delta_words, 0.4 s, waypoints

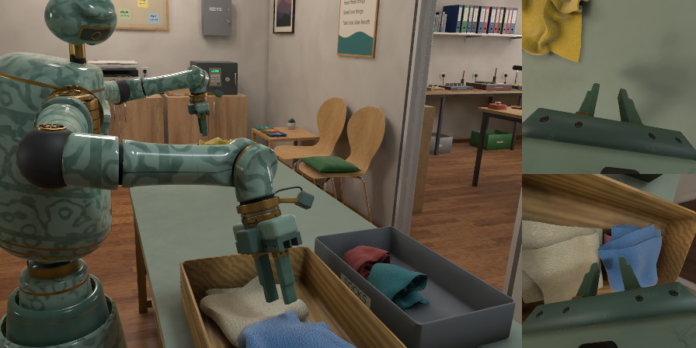R 39 385 656, 26 93 -28, 59 -38 -71, 35. L -216 348 1796, 11 99 11, 32 7 -94, 34. Base. Camera 469, 1 28 96, 100 -2 0

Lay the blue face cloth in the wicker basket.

R right 2 down 30 near 6 tipaway 3 tipleft 3 L right 0 B500500500
